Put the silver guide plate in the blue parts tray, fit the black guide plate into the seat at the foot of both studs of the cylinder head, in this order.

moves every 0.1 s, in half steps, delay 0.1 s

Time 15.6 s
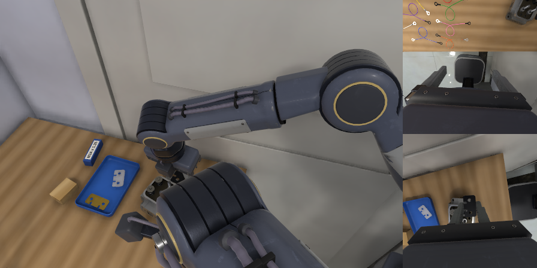C549 R483653350511597521589500454029e551567327 L501616277500600500537500593110e541539212

R462502469500516500500
R482516485
R495516496
R499510498
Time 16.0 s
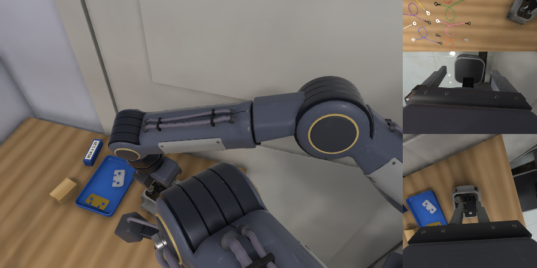C549 R476654345513597520584500446029e543574322 L500616277500600500537500593110e541539212

R502504499
hold
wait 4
R503498501
hold
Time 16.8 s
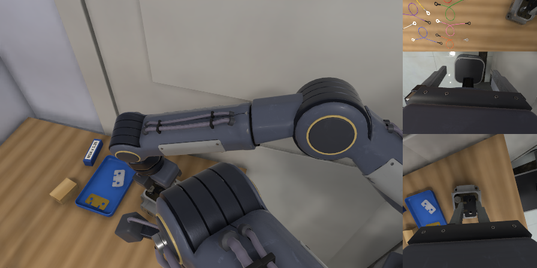C549 R476655345513597520584500446029e543575322 L501616277500600500537500593110e541539212

hold
hold
R502500496
R502504496
R502504496
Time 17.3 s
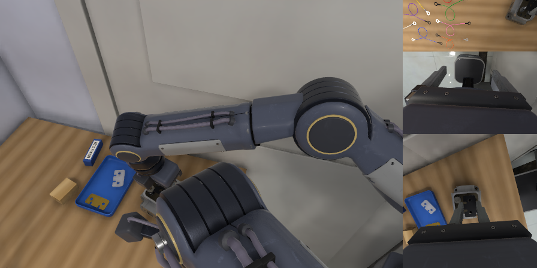C549 R476656345513597520584500446029e543575322 L501616277500600500537500593110e541539212

R503504498
R502504499
R502504499
hold
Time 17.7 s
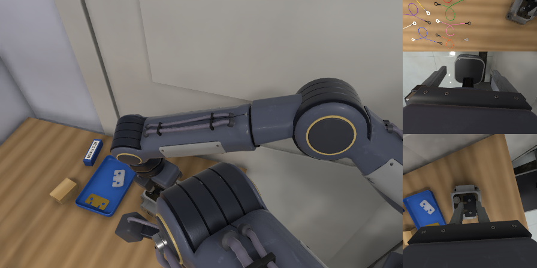C549 R476657345513597520584500446029e542575322 L501616277500600500537500593110e541539212

hold
hold
R502504499
R502512499
R502518499
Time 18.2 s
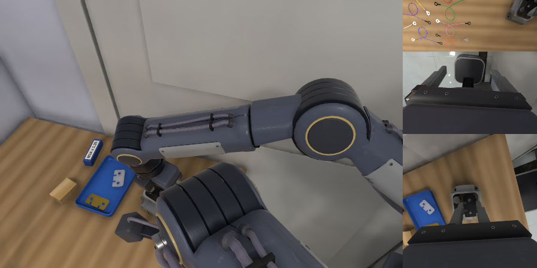C549 R476657345513597520584500446029e542575322 L501616277500600500537500593110e541539212

R502520499
R502520499
R502520499
R502514499
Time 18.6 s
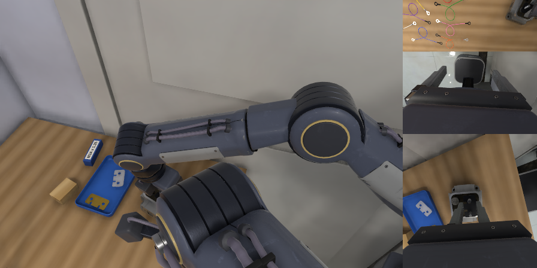C549 R476662345513597520584500446029e541577322 L501616277500600500537500593110e541539212

R502508499
R502502499
hold
hold
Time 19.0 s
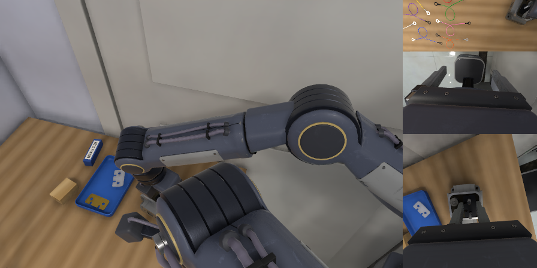C549 R476664345513597520584500446029e541578322 L501616277500600500537500593110e541539212

R503500498500500500510
R503500498500500500503
hold
R503498498
R502488499
R502478499
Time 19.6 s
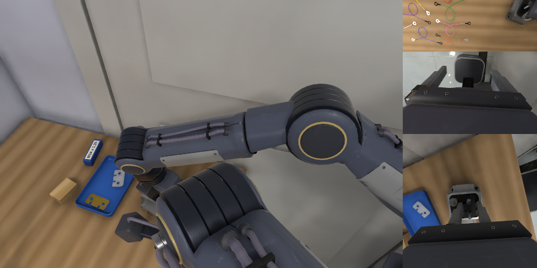C549 R476664345513597520584500446032e541578322 L500616277500600500537500593110e541539212

R502466499e506492503
R502456499e509488504
R502440499e511482499
R502430499e510480494
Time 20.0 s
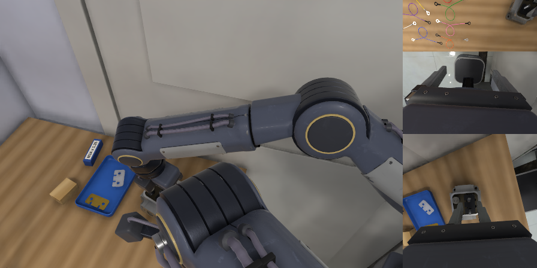C549 R476656345513597520584500446032e543575322 L501616277500600500537500593110e541539212

R503440498e509486495
R502458499e505492497
R502480499e499500498
hold
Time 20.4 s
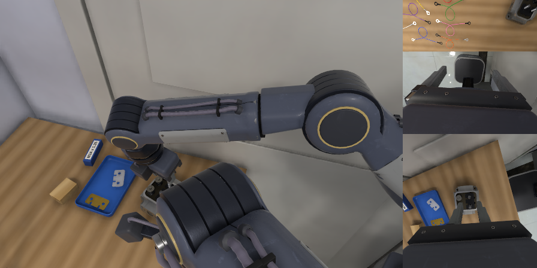C549 R476645345513597520584500446032e545572321 L501615277500600500537500593110e541539212

hold
hold
hold
hold
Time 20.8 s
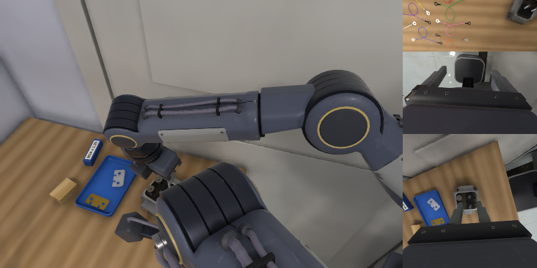C549 R476645345513597520584500446032e545571321 L501616277500600500537500593110e541539212

hold
hold
hold
hold
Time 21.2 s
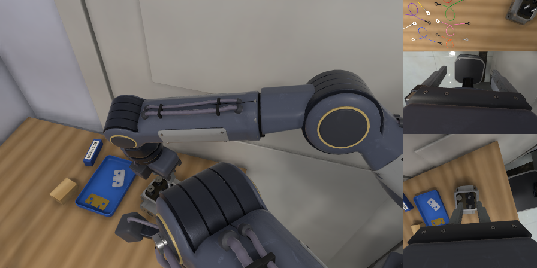C549 R476645345513597520584500446032e545571321 L501616277500600500537500593110e541539212

done
